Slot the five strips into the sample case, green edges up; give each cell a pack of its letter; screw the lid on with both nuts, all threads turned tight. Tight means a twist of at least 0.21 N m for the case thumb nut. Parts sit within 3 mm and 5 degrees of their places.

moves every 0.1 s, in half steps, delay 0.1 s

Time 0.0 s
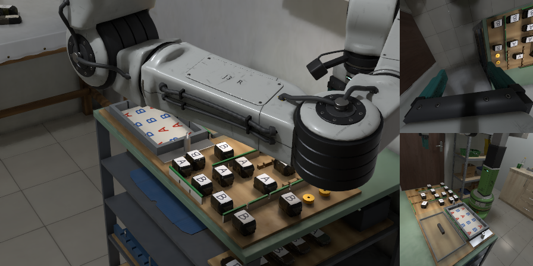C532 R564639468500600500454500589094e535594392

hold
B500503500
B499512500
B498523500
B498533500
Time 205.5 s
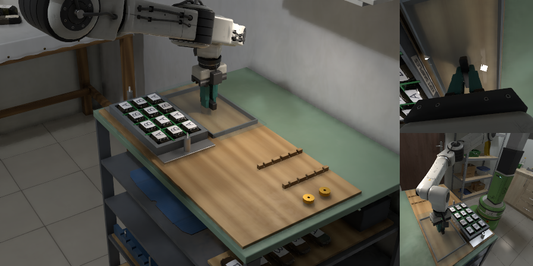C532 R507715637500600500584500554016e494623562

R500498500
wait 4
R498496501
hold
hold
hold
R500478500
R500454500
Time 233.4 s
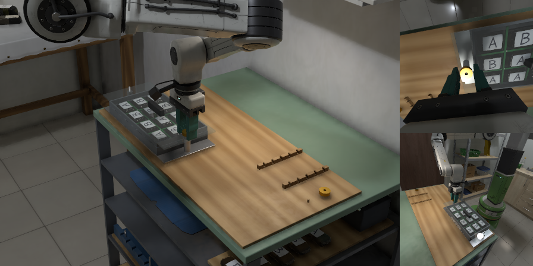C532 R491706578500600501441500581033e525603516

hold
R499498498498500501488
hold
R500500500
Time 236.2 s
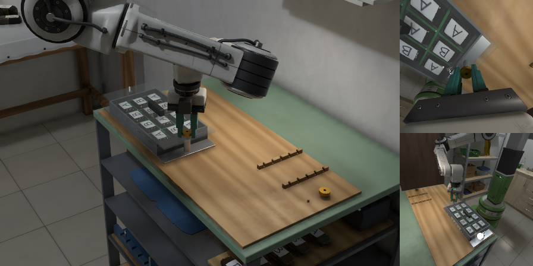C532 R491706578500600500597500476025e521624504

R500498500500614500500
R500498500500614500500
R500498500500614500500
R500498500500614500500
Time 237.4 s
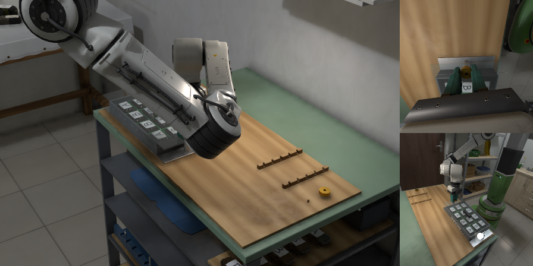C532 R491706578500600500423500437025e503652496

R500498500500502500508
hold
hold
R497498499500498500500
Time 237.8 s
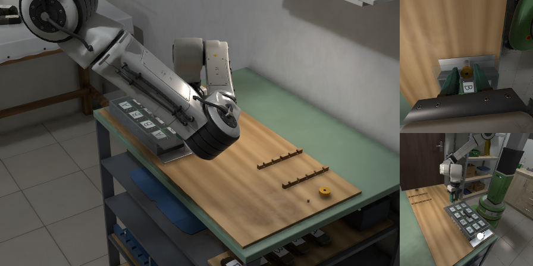C532 R491705578500600500421500438035e502653496

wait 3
R500500500
hold
hold
R498500501500454500500
R498500501500408500500
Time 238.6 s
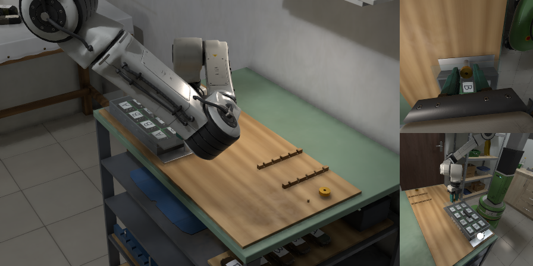C532 R491705578500600500422500438033e502652496

R500500500500388500500
R500498500500388500500e538452508
R500498500501386502500
R500498500501386502500
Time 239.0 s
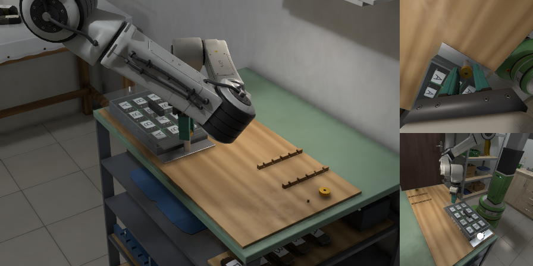C532 R491706578501600500483500401033e510643498

R500500500500386500500
R499500498500386500500
R500498500500386500500e523456515
R502498499500388500500
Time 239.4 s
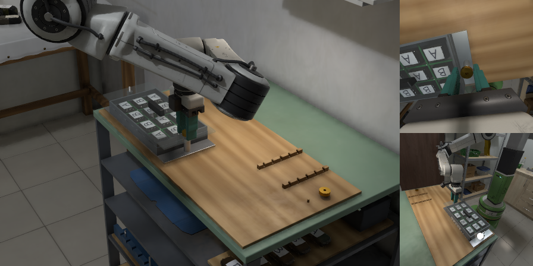C532 R491706578500600500562500421033e517632501

R500498500500388500500
R500500500501386502500
R500500500501386502500
R500500500500386500500e512462519
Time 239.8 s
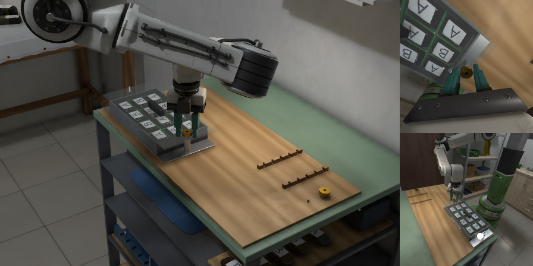C532 R491706578500600500600500492033e521623505

R500498500500386500500
R500498500500386500500
R500498500500388500500
R498500501500388500500e506468517
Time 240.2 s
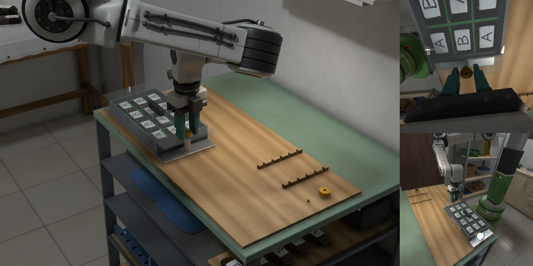C532 R491706578500600500573500568033e524614509

R500500500500386500500
R499500498498386501500
R500498500498386501500
R500498500500392500500e502480513
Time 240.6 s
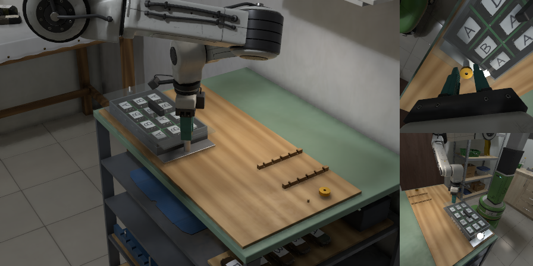C532 R491706578500600500500500600033e525607514

R500498500500414500500
R497500499500442500500
R500500500500470500500
hold
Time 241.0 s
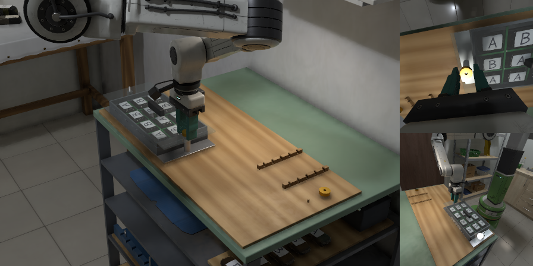C532 R491705578500600500441500581033e525604517

hold
R500498500500500500488
hold
hold
hold
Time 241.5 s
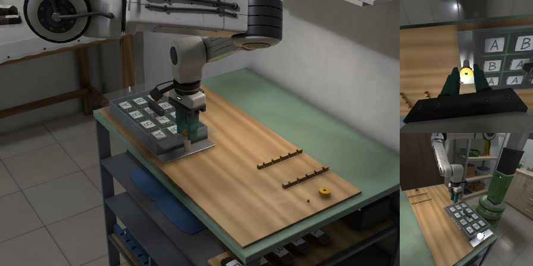C532 R491705578500600500437500578033e525603517

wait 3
R500500500500500500495
hold
hold
R500500500500546500500
R500500500500592500500
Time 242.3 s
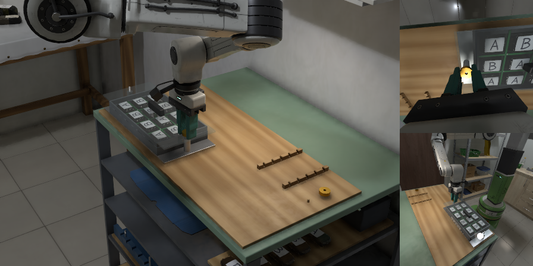C532 R491705578500600500438500578025e525603517

R500500500500612500500
R500500500500614500500
R500500500500614500500
R500500500500614500500e495538476
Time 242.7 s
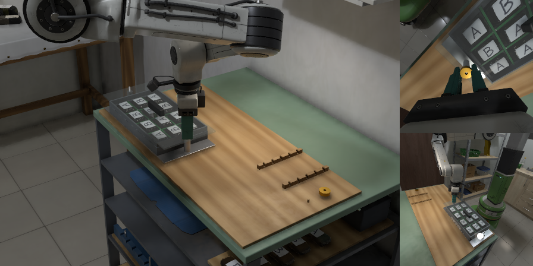C532 R491705578500600500506500600025e525608514

R500500500500614500500
R500500500500614500500
R500500500500614500500
R500500500500614500500
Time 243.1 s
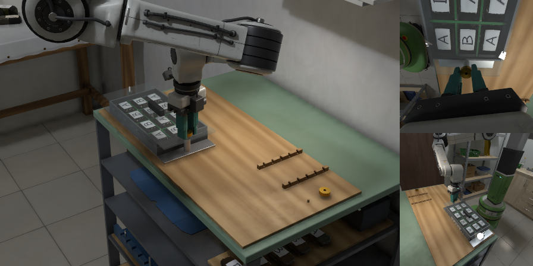C532 R491705578500600500577500563025e523615509

R500500500500614500500e487544478
R500500500500614500500
R500500500500614500500
R500500500500612500500
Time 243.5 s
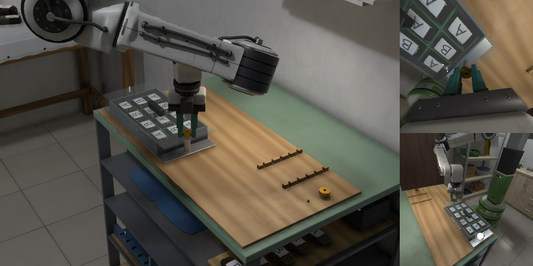C532 R491706578500600500599500486025e521624505

R500500500500612500500
R500500500500614500500e475550481
R500500500500614500500
R500500500500614500500
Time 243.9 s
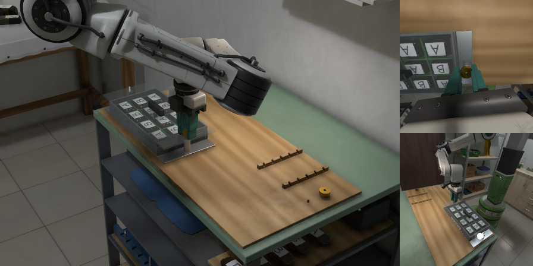C532 R491706578500600500557500418025e517633501

R500500500500614500500
R500500500500614500500
R500500500500614500500e459556489
R500500500500608500500
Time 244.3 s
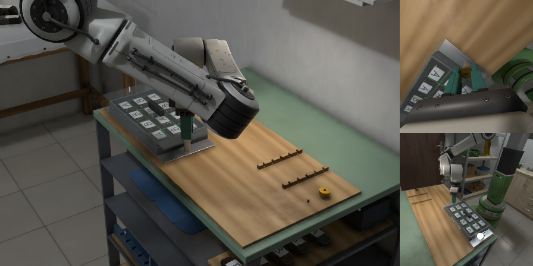C532 R491706578500600500478500402025e510643498

R500500500500586500500
R500500500500558500500
R500500500500530500500
R500500500500510500510
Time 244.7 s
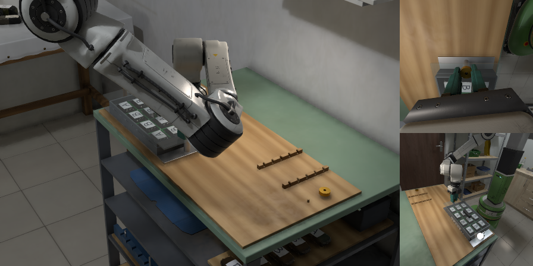C532 R491706578500600500425500434025e503652496

R500500500500500500508
hold
hold
R500500500500500500500
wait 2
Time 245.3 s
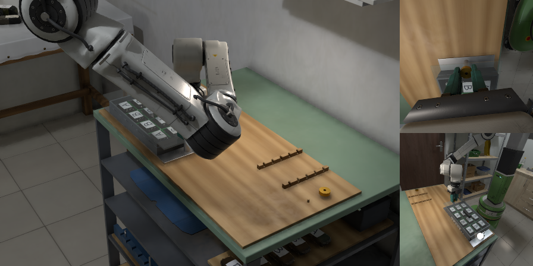C532 R491706578500600500422500437025e503652496

hold
hold
hold
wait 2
R498500501500454500500
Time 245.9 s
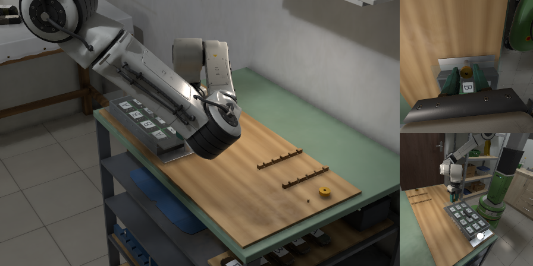C532 R491706578500600500422500437033e503652496

R498500501500408500500
R502498499500388500500
R499498498500388500500
R499498498500386500500
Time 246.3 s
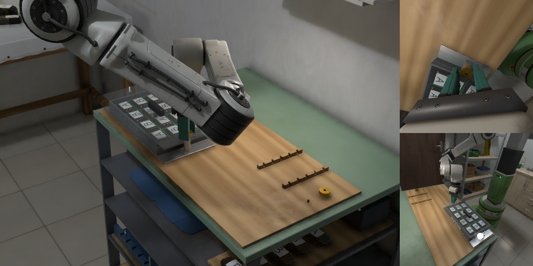C532 R491706578500600500474500404033e509645497

R500500500500386500500e530454514
R500500500501386502500
R498500501501386502500
R500498500500386500500
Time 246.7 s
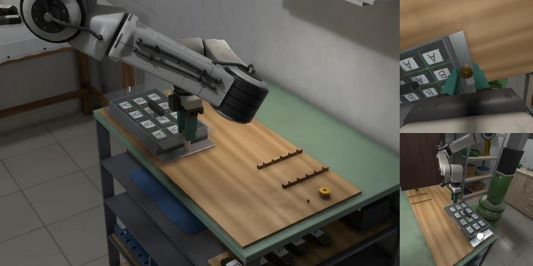C532 R491706578500600500553500415033e516635500

R500498500500388500500
R500498500500388500500e516460519
R500500500500386500500
R500500500500386500500
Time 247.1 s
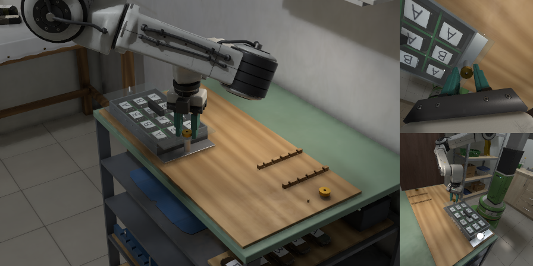C532 R491706578500600500598500482033e521624504

R500498500500386500500
R499498498500388500500
R500500500500388500500e508468516
R500500500500386500500
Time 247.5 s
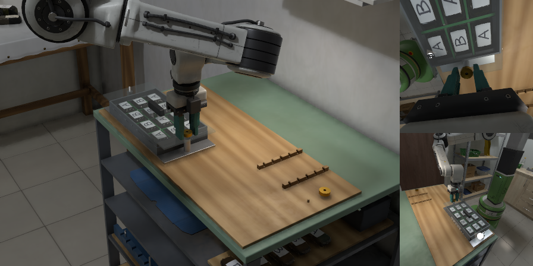C532 R491706578501600500580499560033e523616509

R500498500498386501500
R500498500498386501500
R500500500500386500500
R500500500500386500500e503476514
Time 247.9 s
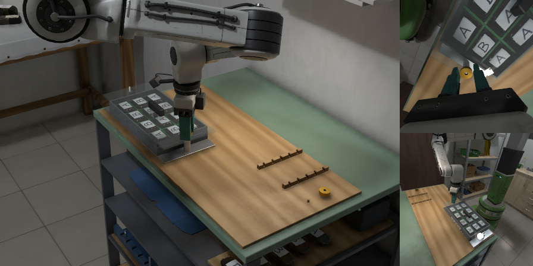C532 R491706578500600500510500600033e525609513

R499498498500392500500
R500498500500414500500
R500498500500442500500
R500500500498470501500
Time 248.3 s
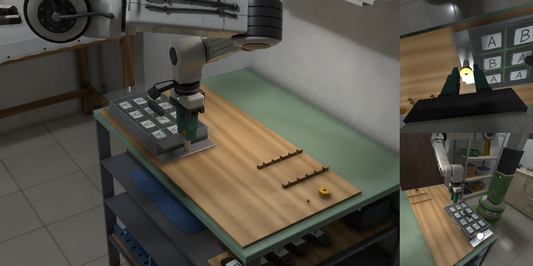C532 R491706578500600500444500583033e525604517

hold
hold
R499500498500500500488
hold
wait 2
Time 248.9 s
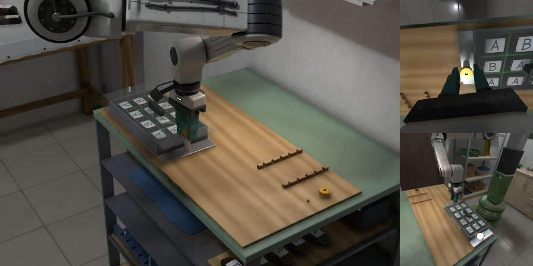C532 R491706578500600500437500578033e525603517

hold
R500498500
hold
R500498500500500500495
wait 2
R500498500500546500500
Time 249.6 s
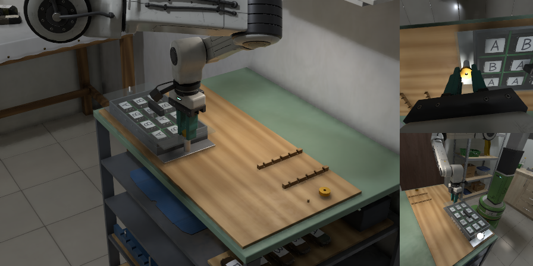C532 R491706578500600500437500578025e525603517

R500498500502592499500
R500498500502612499500
R500498500500614500500e497534477
R500498500500614500500
